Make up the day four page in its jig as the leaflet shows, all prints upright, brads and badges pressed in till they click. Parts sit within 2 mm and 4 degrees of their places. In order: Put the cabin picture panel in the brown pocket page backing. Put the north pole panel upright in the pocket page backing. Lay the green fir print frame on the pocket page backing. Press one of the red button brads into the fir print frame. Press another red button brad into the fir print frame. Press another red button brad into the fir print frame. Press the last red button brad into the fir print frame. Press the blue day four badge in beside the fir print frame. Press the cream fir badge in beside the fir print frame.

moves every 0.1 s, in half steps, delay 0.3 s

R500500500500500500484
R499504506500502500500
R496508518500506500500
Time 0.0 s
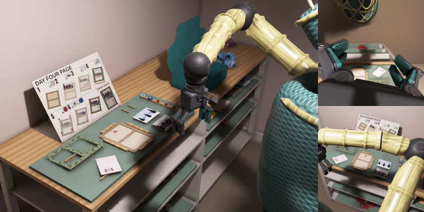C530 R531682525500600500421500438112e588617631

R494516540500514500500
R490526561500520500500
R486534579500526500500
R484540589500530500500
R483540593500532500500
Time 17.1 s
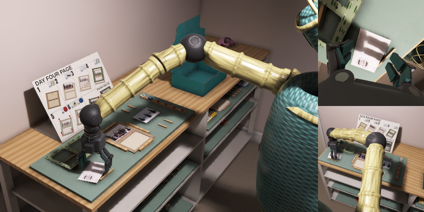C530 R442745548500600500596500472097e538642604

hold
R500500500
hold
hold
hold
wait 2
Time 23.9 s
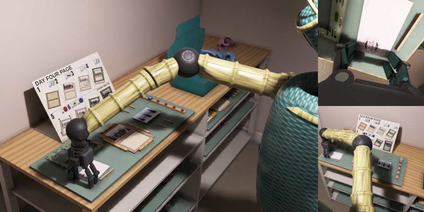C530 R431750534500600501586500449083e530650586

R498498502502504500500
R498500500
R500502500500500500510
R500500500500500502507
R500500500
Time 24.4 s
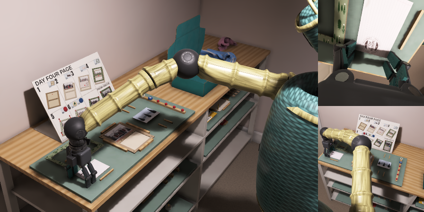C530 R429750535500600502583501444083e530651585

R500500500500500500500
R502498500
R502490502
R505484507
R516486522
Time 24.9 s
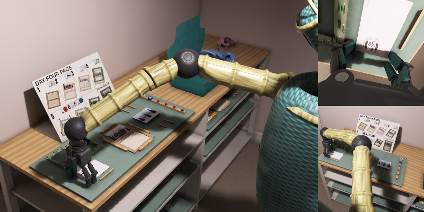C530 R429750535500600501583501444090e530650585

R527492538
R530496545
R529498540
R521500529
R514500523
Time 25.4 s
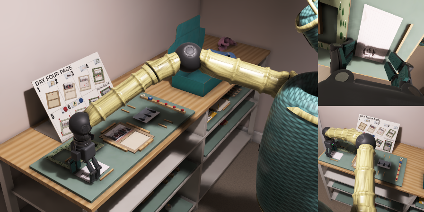C530 R434748542499600501583501444090e533645593

R509500516
R506498509
hold
hold
hold
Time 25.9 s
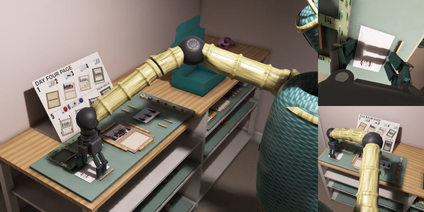C530 R438748548499600501583501444090e536643599

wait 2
R500508500
R498516500
R498516500498500500500
R500512498
hold
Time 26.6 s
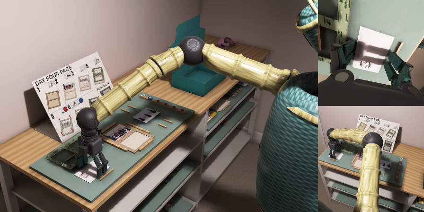C530 R438749548500600501583501444090e535644599

hold
R500500500500500500487
hold
hold
hold
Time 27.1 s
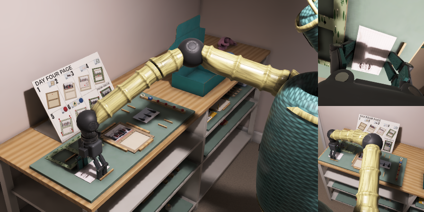C530 R438751548500600501583500444090e535645599

hold
R500502498500500500492
hold
hold
R500490498
R502476500500498500500
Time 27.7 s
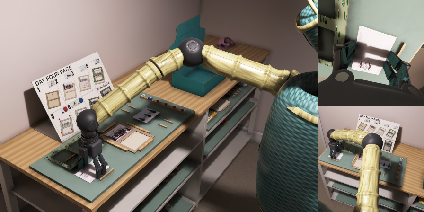C530 R438751548500600501583501444084e535645599

R508460510500488500500
R514456519500476500500
R519468528500458500500
R524486531498442500500
R528496534500436500500
R529500537500434500500
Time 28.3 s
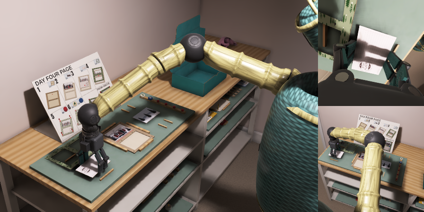C530 R440742551499600501590501456084e539639605

R529500537500434498500
R529500538500434498500
R529500538500434500500
R529498537498436500500
R529498538500436500500
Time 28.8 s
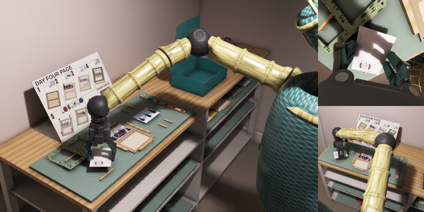C530 R448742560500600501599500516084e545641618

R529500538500434500500
R531500537500434500500
R531498539500434500500
R529498538500434498500
R529500537500436498500
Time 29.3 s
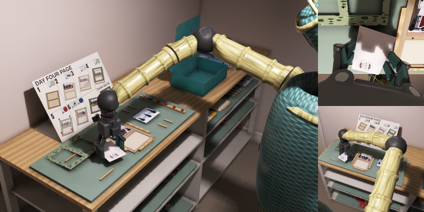C530 R456742571499600500570501572084e554643631

R529502537500436500500
R529500537500434500500
R529498538500434500500
R529498538500436500500
R529500538500436500500
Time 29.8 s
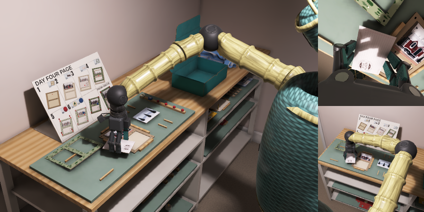C530 R465742582500600500514500599084e562645642

R529500538500434498500
R529500538502434498500
R530500535502436500500
R526500532500440500500
R523504529500446500500
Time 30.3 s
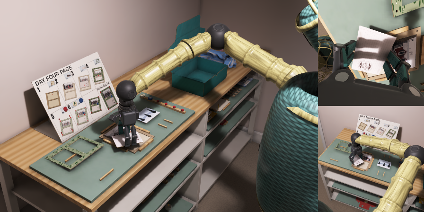C530 R473742592500600500453500588084e572647651

R514512519500464500500
R510516510500482500500
R505514505
R500510502
hold
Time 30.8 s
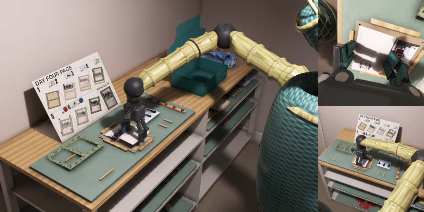C530 R479743600500600500418500558084e578649657

hold
hold
hold
R500500498
hold
hold
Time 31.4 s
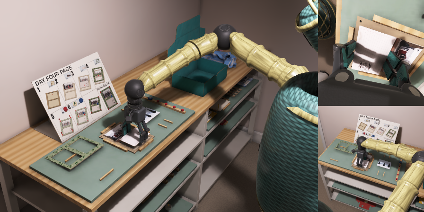C530 R479745600500600501418499557084e578650657

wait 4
R502506500
R502512500
R502514500
R500512500
R500512500
R500508498
R500504498
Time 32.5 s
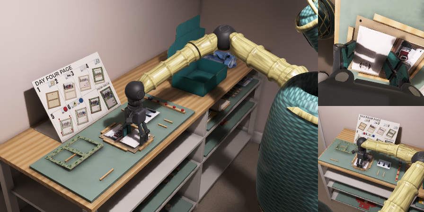C530 R479748600500600500418499557084e577651657

hold
hold
R502498500
R502498500500502500500
hold
R500502500
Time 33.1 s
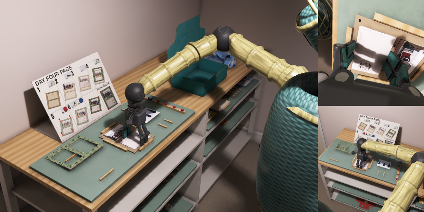C530 R479749600500600501418499557084e577652657

hold
hold
hold
R500498498
R500496498
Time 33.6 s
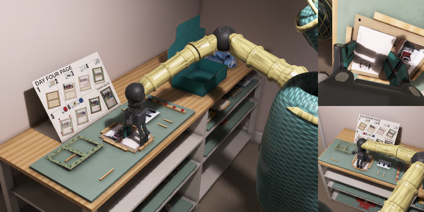C530 R479749600500600501418499557084e577652657

R500498498
hold
R500502498
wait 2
R500502500500500500510
R500502500500500500505
hold
R500500498
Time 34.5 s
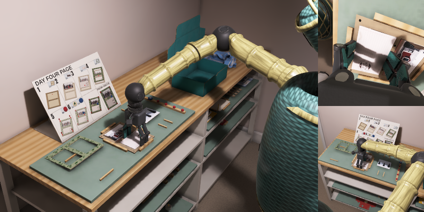C530 R479749600500600501418500557084e577652657

hold
hold
hold
hold
R500494498
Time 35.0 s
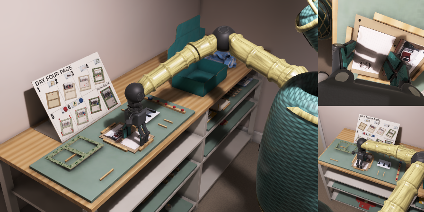C530 R479749600500600501418500557088e577652657

R500484498
R500478500
R500474500
R500478500
R500484500
